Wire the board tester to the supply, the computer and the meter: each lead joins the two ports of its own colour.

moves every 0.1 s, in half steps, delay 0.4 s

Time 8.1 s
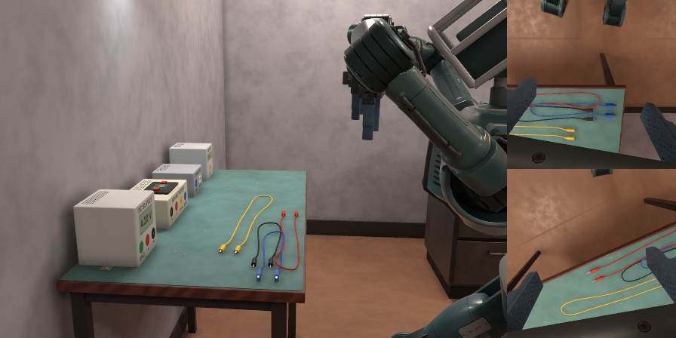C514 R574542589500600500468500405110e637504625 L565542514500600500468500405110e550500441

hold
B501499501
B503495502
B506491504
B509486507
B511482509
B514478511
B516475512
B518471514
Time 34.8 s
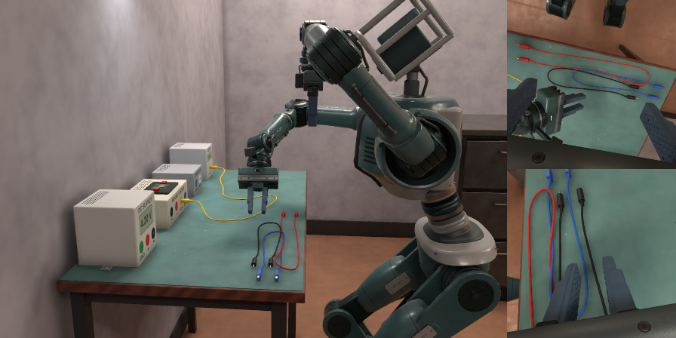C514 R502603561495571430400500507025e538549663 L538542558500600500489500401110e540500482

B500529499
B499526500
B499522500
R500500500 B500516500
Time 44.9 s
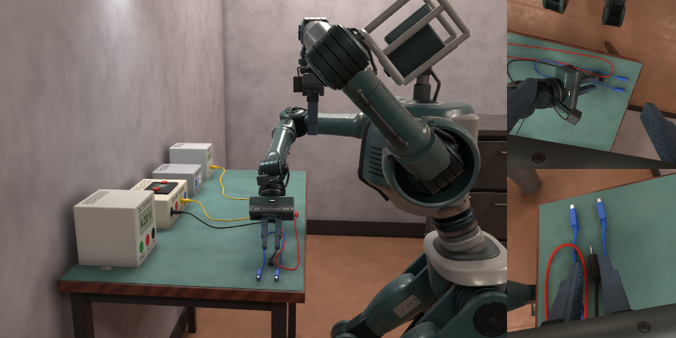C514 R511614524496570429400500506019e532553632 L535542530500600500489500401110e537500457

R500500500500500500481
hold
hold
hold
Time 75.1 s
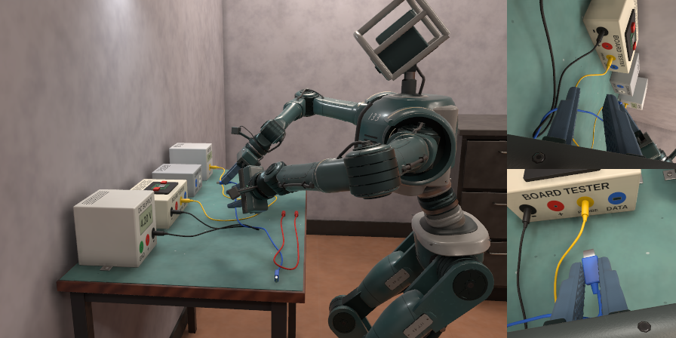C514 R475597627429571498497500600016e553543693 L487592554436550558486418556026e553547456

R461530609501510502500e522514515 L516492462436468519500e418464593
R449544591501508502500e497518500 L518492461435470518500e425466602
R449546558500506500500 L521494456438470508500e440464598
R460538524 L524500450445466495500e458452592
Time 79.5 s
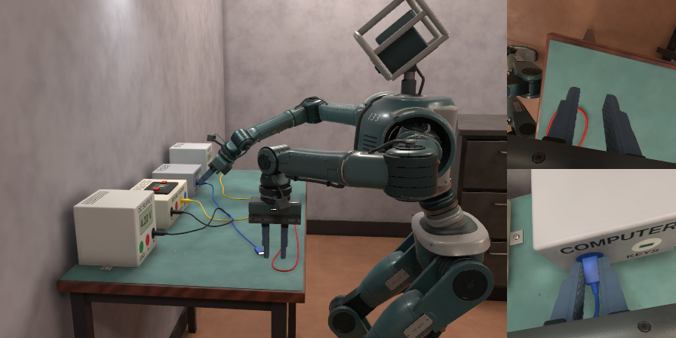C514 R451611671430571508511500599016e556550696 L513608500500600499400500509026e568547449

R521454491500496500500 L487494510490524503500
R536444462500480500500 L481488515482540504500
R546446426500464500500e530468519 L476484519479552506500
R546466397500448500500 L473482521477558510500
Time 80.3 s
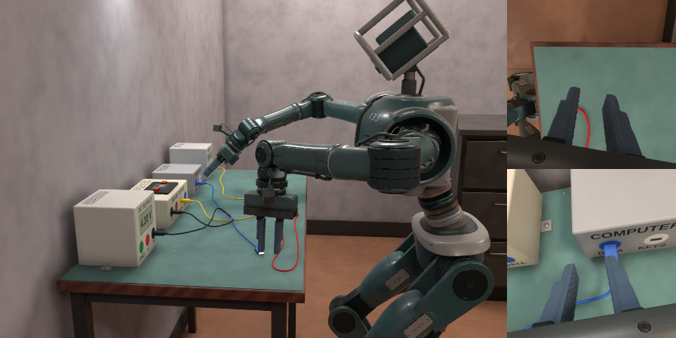C514 R460599660430571494492500600030e562544701 L509605504493599487409500542026e558543454

R544500374500434500500 L474482525486560521500e504490499
R543502377500434500500 L473482524489560524500
R545502376500434500500 L473484524491560525500
R545500376498434501500 L474484525494560525500
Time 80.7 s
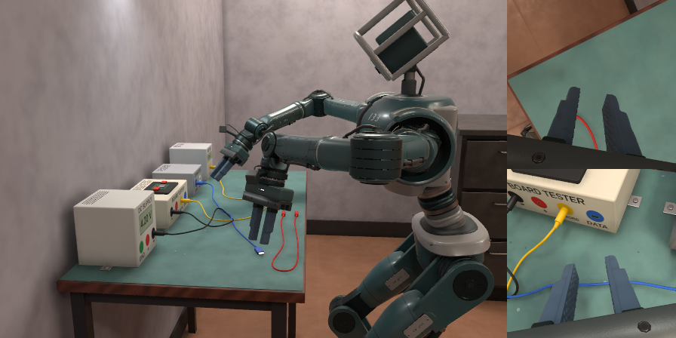C514 R469599632441571462446500584030e559544698 L503601509473594478438500578026e554541456

R543500377498434501500 L476482524497560528500
R544502379498434501500 L476482524500558526500
R546502377498436501500 L479484525501554524500
R544504379500438500500 L484486518503542520500
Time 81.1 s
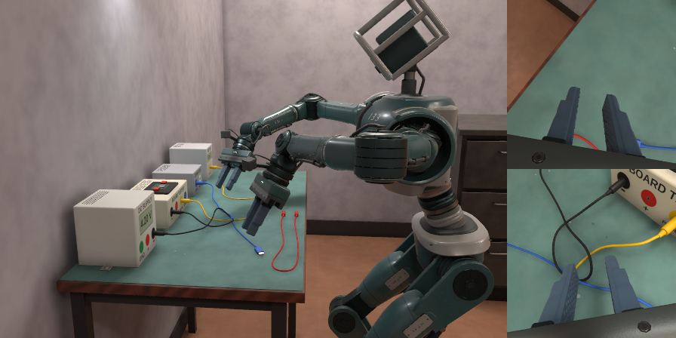C514 R479599605466571438412500548030e549549689 L497597515449585489479500598026e559543453

R543506380501440502500 L489490511503530513500
R542520385500452503500e461520388 L494496505502516506500
R537534395498468501500e476516405
R528534419498484501500e486520427
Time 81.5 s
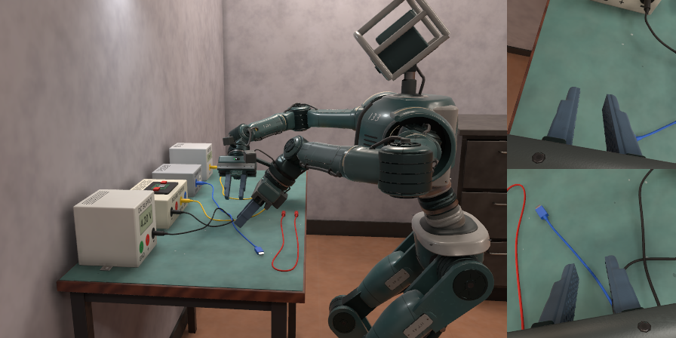C514 R488600577500570429400501500030e536557670 L492594520434574514521500598026e569547449

R518528445e494518454
R509516475
hold
R498500501
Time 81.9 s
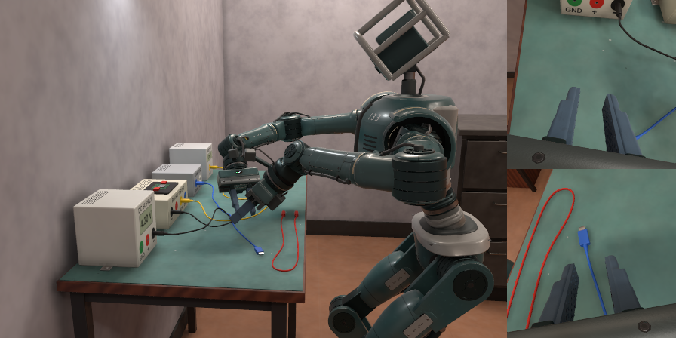C514 R497605553522570433405500469030e529561649 L491593521433571522531500595026e571548448

hold
R500500497
R507510489
R514524482
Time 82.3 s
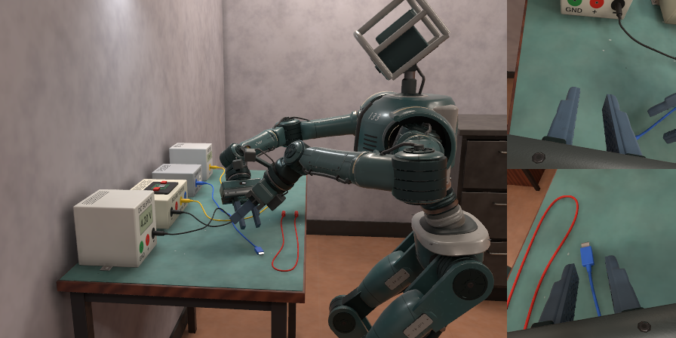C514 R499608548522570433405500468030e529562647 L491593521433571522531500595026e571548448

R521540471502502499500
R524550466
R517546474
R508534484
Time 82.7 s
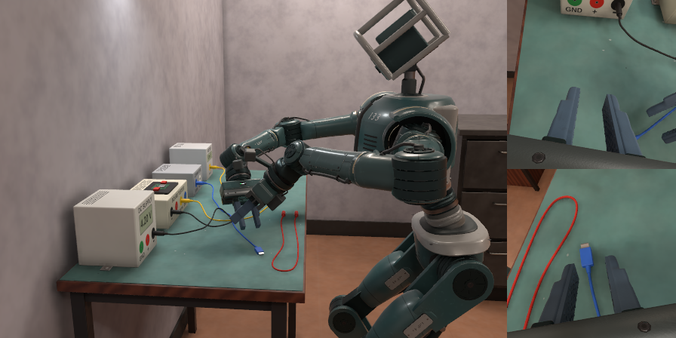C514 R500609547522570433405500468030e529564645 L491593521433571522531500595026e571548448

R502518493
hold
R500500500
R500500500500502500470
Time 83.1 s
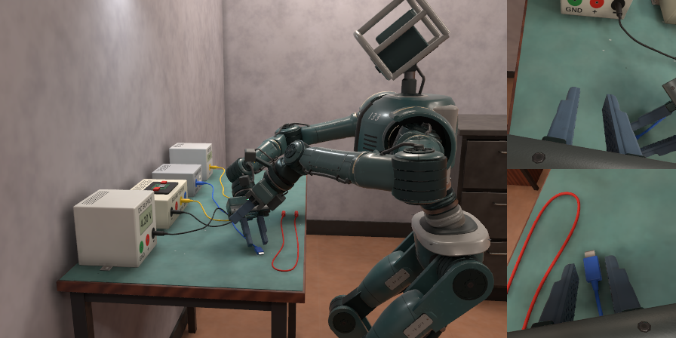C514 R504619541522571433405500469030e530568641 L491593521433571522531500595026e571548448

hold
hold
hold
hold
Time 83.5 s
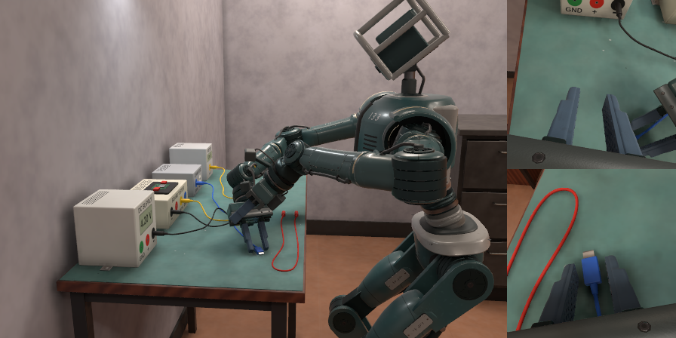C514 R504620540522571433405500469030e530569640 L491593521433571522531500595026e571548448

hold
hold
hold
R496476508500504500500
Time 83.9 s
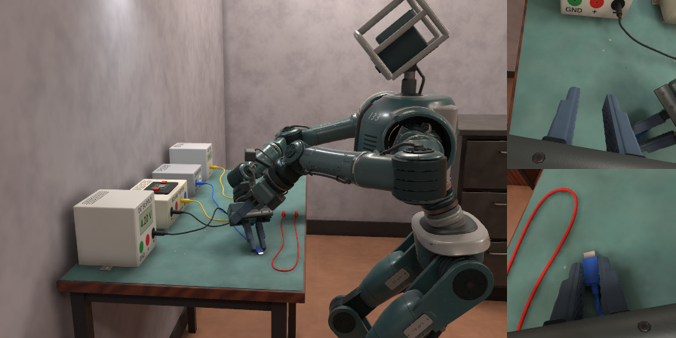C514 R504620540522571433405500470016e530569641 L491593521433571522531500595026e571548448

R489452519500510500500
R475434543500524500500
R464428567500540500500
R454452587500554500500
R450482598500564500500e523430591 Le500502500
R448496602500568500500
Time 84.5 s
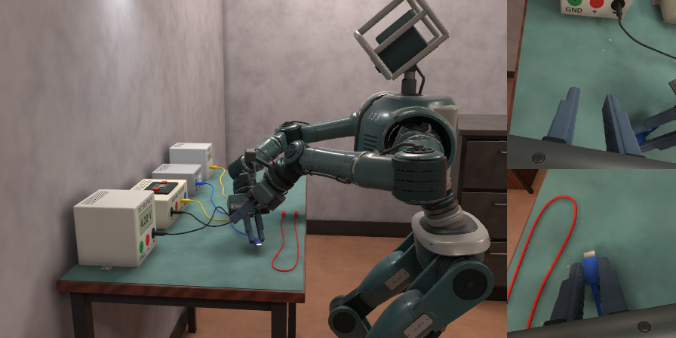C514 R501611545515571431402500479016e530563648 L491593521433571522531500595026e571548448

R451498602502568499500
R453500598500564497500e528434542
R455502594500560497500e526476543
R455502594500562497500e525506544
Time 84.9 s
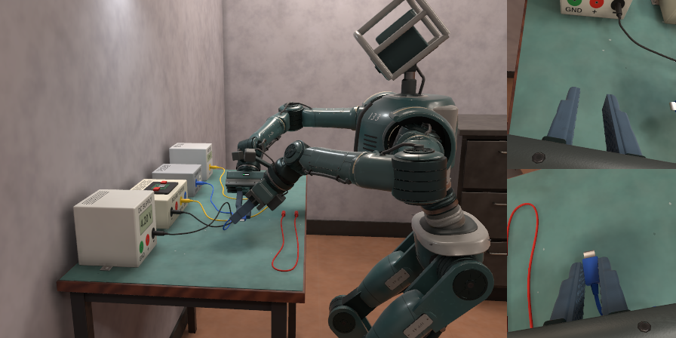C514 R490605566482571432403499525016e534547667 L491593521433571522531500595026e571548448

R450500601500568500500e525520544
R446500603500568500500e520524535
R446500606500570500500e515520526
R449500606500570500500e508516514
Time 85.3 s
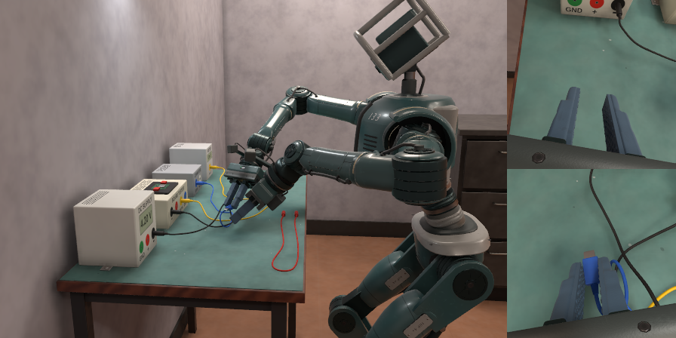C514 R481605587453571447425500566016e541540677 L491593521433571522531500595026e571548448

R450500605500568500500e505514509 L500500500
R443508599500564500500e494510492
R434522590500556500500 Le500502500
R435526564503538500500
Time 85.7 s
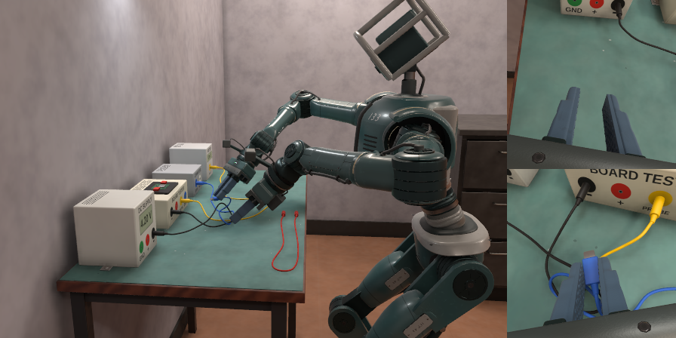C514 R469605610433571478468500595016e544544684 L491593521433571522531500595026e571548448

R448526531503518500500
R469522509
hold
R499502498
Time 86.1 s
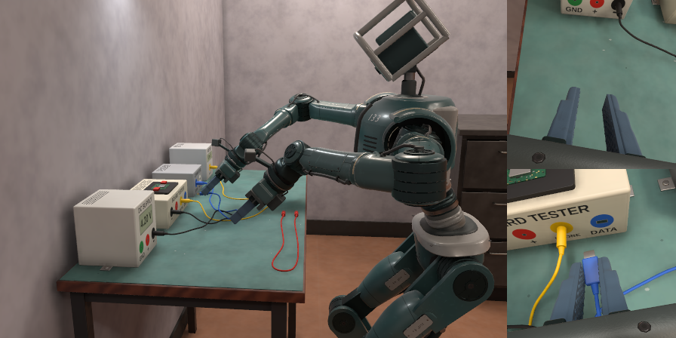C514 R456608630429571506508500600016e542547680 L491592521433571522531500595026e571548448

hold
hold
hold
R494496502498500501500
